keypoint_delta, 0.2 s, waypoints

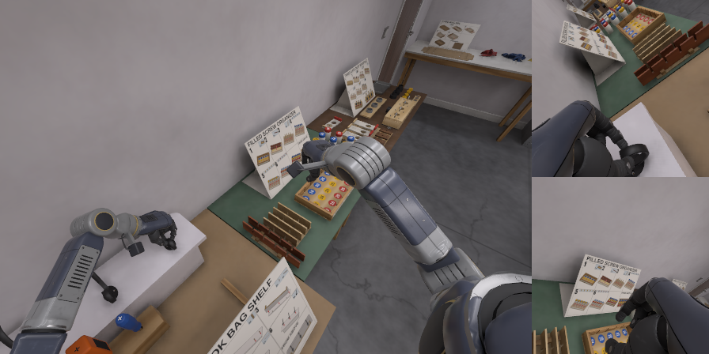R 112 423 438, -5 97 25, -19 -26 95, 14, tips 15 27 124, 15 67 126, 7 44 74, -10 40 66, -21 39 60. L -310 652 364, 0 100 0, -61 0 -79, 3, tips 15 -33 124, 16 -58 126, 6 -45 63, -10 -43 56, -22 -42 51. Base. Camera 1708, 0 71 70, 100 0 0

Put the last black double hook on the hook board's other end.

R500500500501501496499499505t500500500i500500500m500500499l499500499 L500500500498501497503501504t500504500i499497500m500500500r500500500l501501501
